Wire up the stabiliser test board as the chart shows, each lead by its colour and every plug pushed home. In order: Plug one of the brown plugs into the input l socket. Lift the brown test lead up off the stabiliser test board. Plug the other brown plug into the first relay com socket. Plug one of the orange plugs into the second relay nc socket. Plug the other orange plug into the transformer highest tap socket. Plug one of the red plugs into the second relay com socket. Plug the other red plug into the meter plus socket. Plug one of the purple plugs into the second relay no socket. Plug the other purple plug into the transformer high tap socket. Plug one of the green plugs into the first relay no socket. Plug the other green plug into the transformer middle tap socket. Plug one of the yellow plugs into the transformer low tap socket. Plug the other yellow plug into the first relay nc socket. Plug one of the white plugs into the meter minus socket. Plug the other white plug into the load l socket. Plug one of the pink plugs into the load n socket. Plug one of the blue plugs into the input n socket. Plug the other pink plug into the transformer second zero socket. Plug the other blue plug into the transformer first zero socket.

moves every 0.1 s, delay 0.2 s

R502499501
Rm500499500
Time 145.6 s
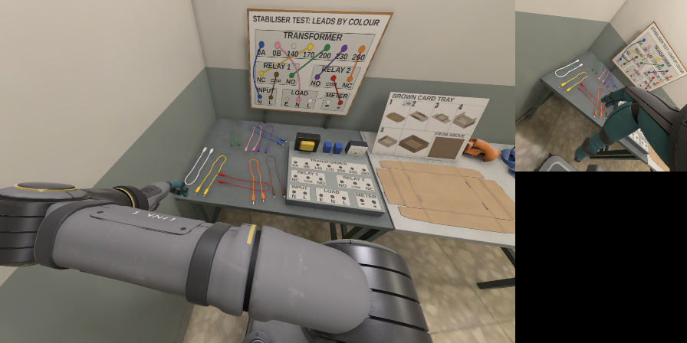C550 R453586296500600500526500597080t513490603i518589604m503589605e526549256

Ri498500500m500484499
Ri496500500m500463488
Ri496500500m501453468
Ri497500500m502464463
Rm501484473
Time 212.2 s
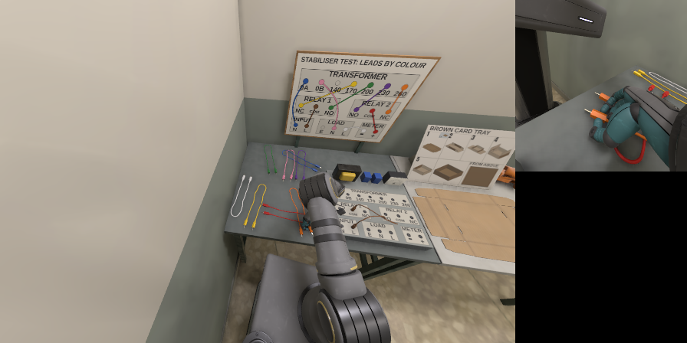C550 R561691326508588453401500484004t515530590i514556591m505537562e542598316

Rt501505497i501495498m500500497
Rt501506497i501495498
Rt500503499i500498500m500500497
hold
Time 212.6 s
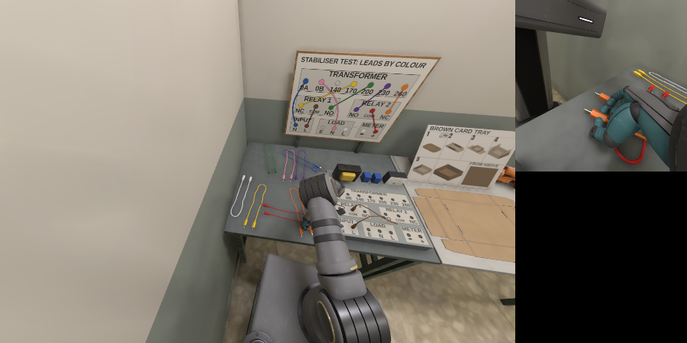C550 R561691326508588453401500484001t515531589i515552590m505537558e542598316

Rm500500497
Rt500504498i500496499
hold
Rt501505498i501495498m500501498
R501498500t501507497i501493498e497502500
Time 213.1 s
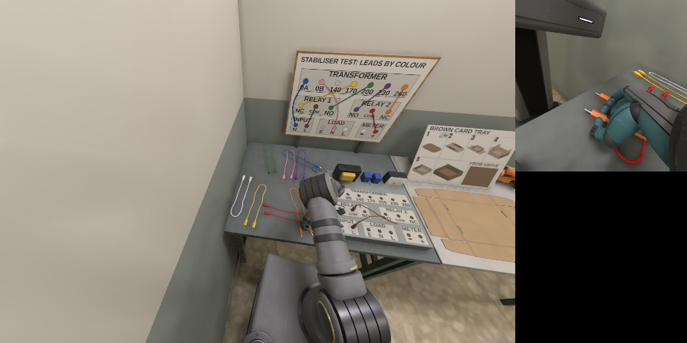C550 R561691326508588453401500484001t515531589i515552591m505537555e542598316

R502486500t501508496i502492497
R504471500500501500500
R507455500504507501500t500508497i501493497
R512446499508515501500t500505498i500496498m500500499e503454484
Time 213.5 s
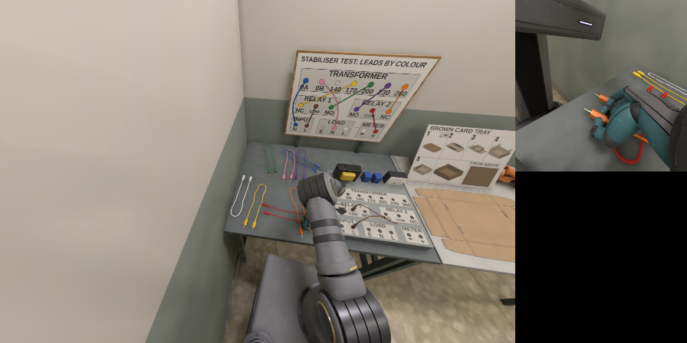C550 R562688326508588453401500484001t515531590i516552591m505538553e542597316

R515441499512522501500e505448478
R518441498514526500500t501506497i501494497e506448473
R522445499514528499500t501507496i501493496e509452470
R528452499514529497500t501508496i501492496e510458469
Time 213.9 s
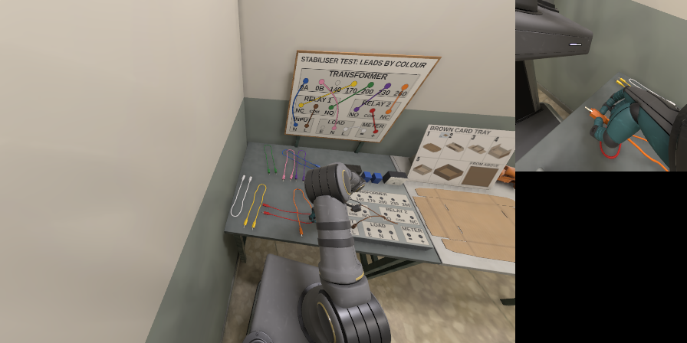C550 R566669327499593462400500503000t515532590i515552591m505538552e542582311

R534461499514529496500t501509495i502491495e511467472
R539469500514529494500t501511494i502490494e511473475
R542477500514529493500i502489494e510480479
R544483500513529492500e508484481
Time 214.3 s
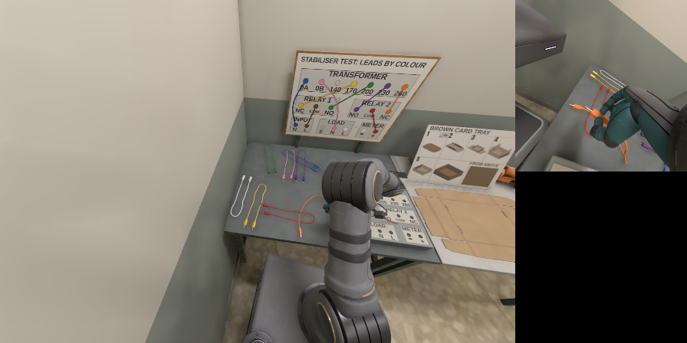C550 R576652327492598482408500539000t515532590i515552591m505538552e546566300

R544488500512530490500t501508496i502492496e506487484
R544492501511530489500t501504498i501495498e504489486
R543496502510529487500t501505498e501491488
R543499502509529487500t501506497i501493497e499493490
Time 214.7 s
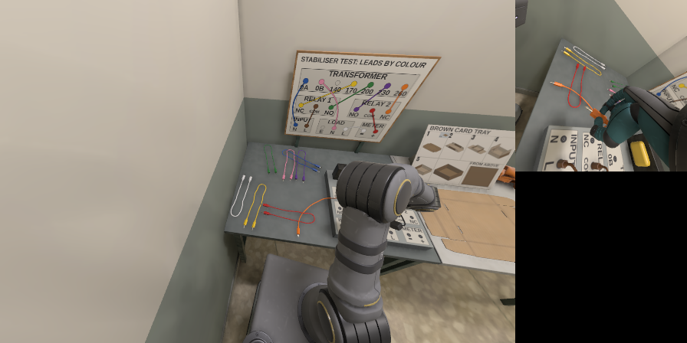C550 R592646328500600500429500570000t515532590i515552591m505538552e549560293

R542499503508529486500t500508496i501492496e497495492
R541500503507529485500t501509495i502491495e495497495
R540500503505528484500t501510495i502490495e492499499
R541501503504528484500t501511494i502489494
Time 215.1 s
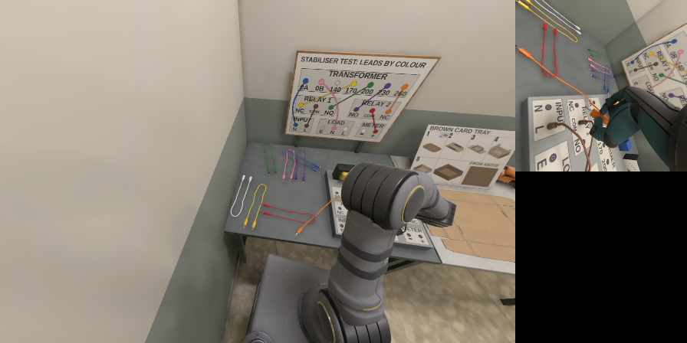C550 R608646329518598508459500591000t515532590i515552591m505538552e549557289

R541501504502528484500
R541501504501529484500
R542501505499529484500t502511494
R544501506498529483500
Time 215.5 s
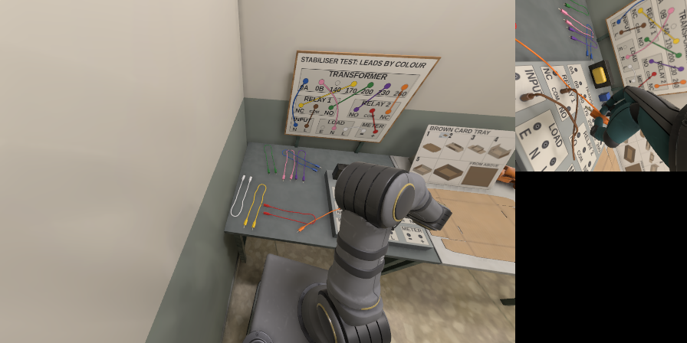C550 R623646330538593502494500600000t515532590i515551591m505538552e547557290

R546502507496529483500
R547503507495529484500
R548505507493529485500
R550507508492528485500e543509506
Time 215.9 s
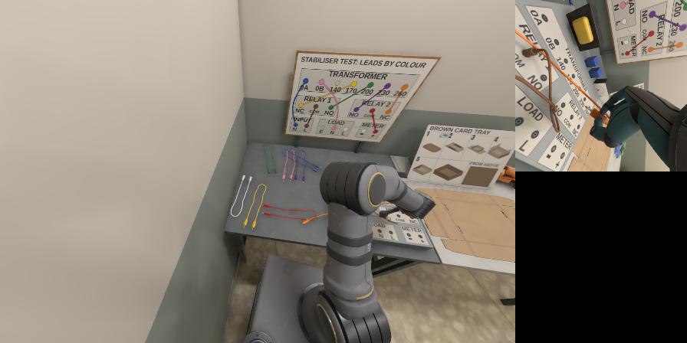C550 R640646331553583483531501595000t515532590i515551591m505538552e544564298

R554509510492528485500e560511501
R557512510491528486500
R552524509490528488500
R544537507490525491500
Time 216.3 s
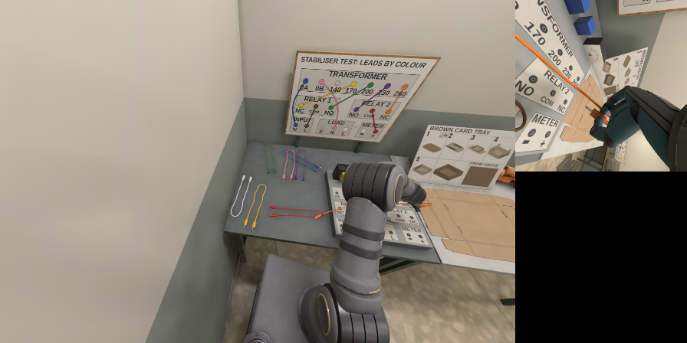C550 R659649332555570455563500578000t515532590i515551591m505538552e557569302

R532544504493517494500
R521544502496509497500
R511537502
R506528502
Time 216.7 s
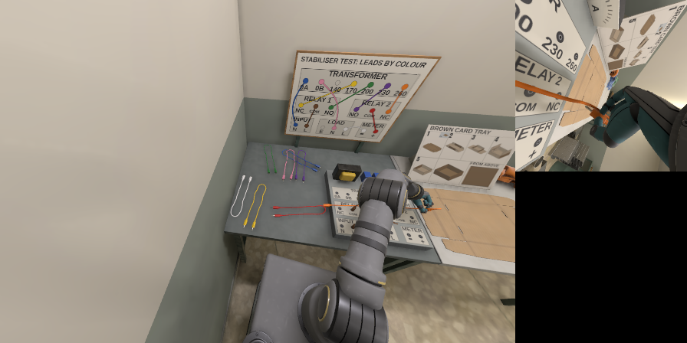C550 R674660333546559433582501557000t515532590i515551591m505538552e576589307

R502516501t501508496i502492497
Rt500505498i501495498
hold
hold
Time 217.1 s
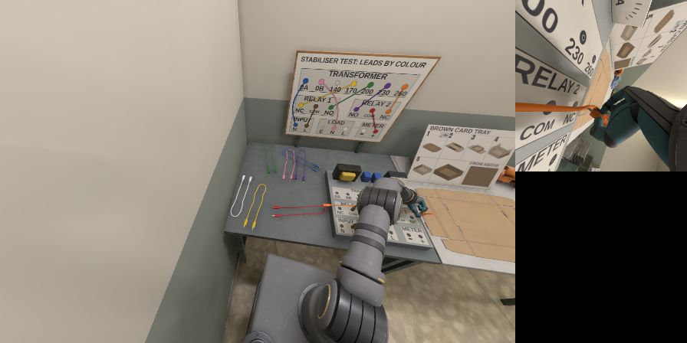C550 R676670334545558432583501556000t515532590i516551591m505538552e581600308

R499502498
R498504496
R498506496
R498507498
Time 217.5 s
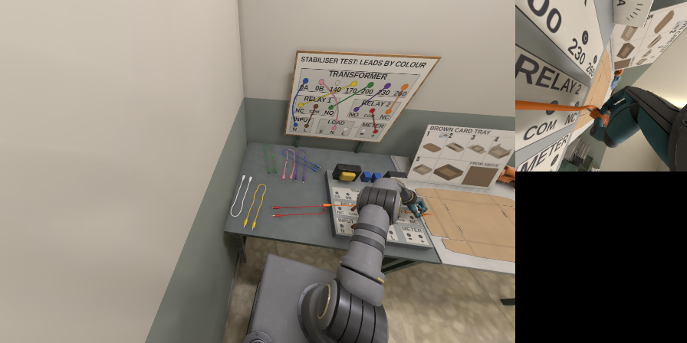C550 R676670333546558432583500556000t515532591i515551591m505538552e580600308

R499507500
R500505500
R501504500
R501503499
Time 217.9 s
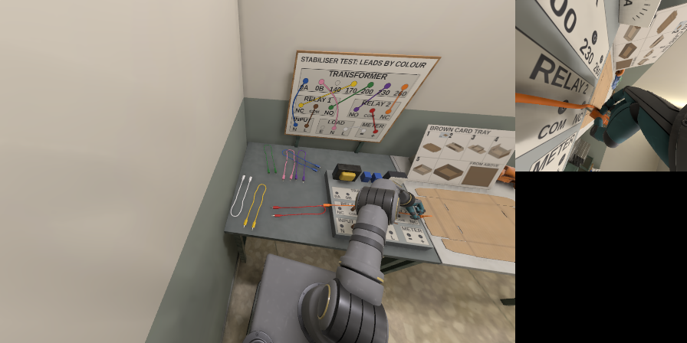C550 R675673333546558432583500556000t515532591i515551591m505538552e580601308

R501503499
R500502500
R498501503
R496500505
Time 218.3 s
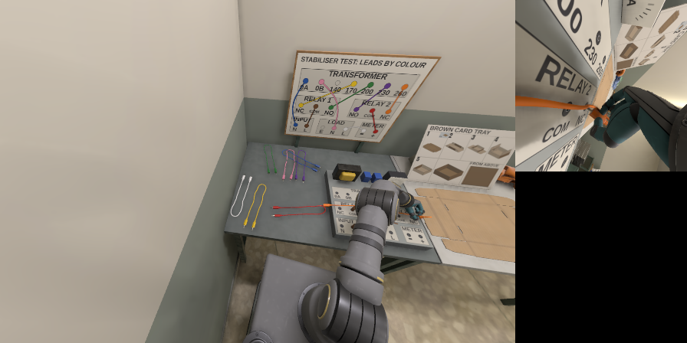C550 R675674332546558432583500556000t515531591i515551591m505538552e580602308

R495500507t501507496i501494497e495504504
R494501507t501508495i501492496e495505505
R495501506t502509495i502491495e497503503
Rt502511494i502490494
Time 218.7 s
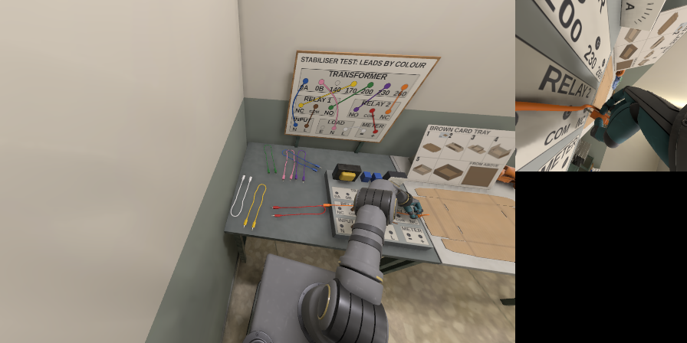C550 R674674334545558432583500556000t514532591i515551592m505538552e580602309

R499500502500500500500t502512493i502488493
hold
hold
hold
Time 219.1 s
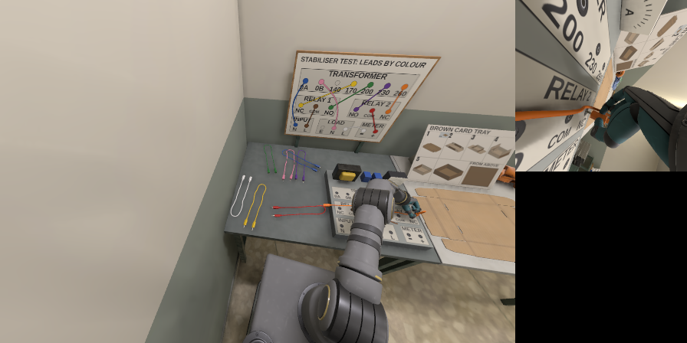C550 R673674335546558432583500556000t514532591i515552592m505538552e579603309

R499500501t503515491i503486492m500500501
R499501502t504519487i504481488
R499503502t504520486i504481487
R498505502i505480486
R498506502t505520486
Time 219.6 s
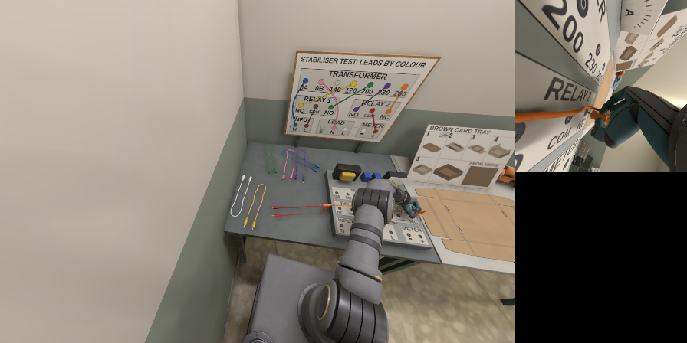C550 R673674335546557432583500556000t513532591i515552592m505538553e579603309

R498507502
R499508502
R499509502
hold
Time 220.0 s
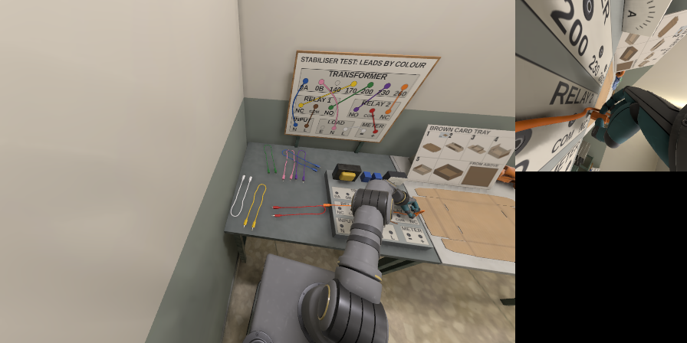C550 R673675336546557432583500556000t512532591i515552592m505538553e579605310

hold
hold
R498507502
R497507503
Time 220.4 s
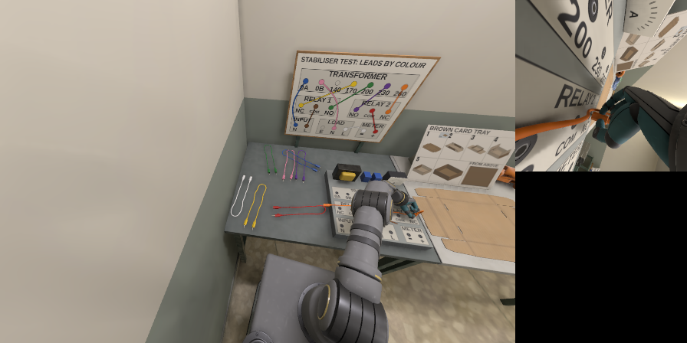C550 R674676336546557432583499556000t511532591i515552592m505538553e580606310

R497507502
R497505501
R498504499
R499504499
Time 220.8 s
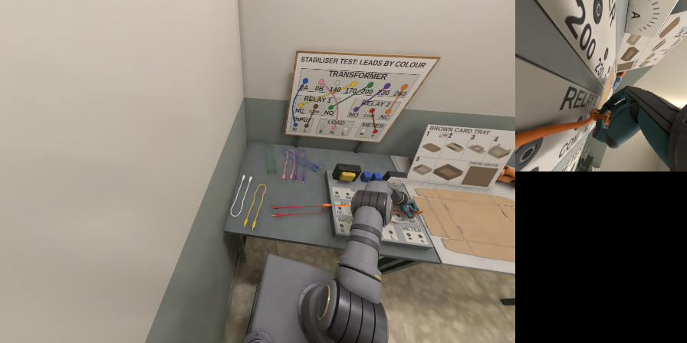C550 R673677336546557432583500556000t511532591i515552592m505538553e579606310

R501504499
R502504500
R501503502
R501503504
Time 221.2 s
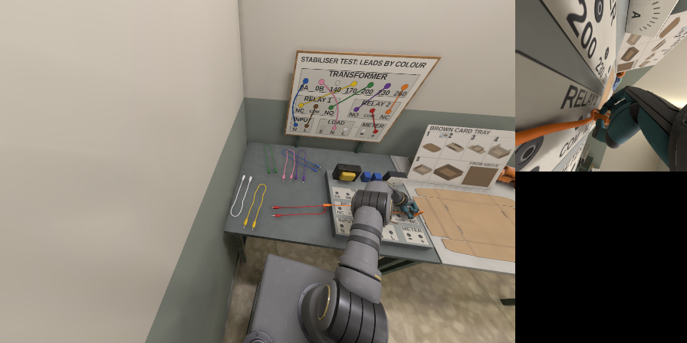C550 R673677336546557432583500556000t511532591i515551592m505538553e580606310

R499504504
R498504504
R498504503
R498504501
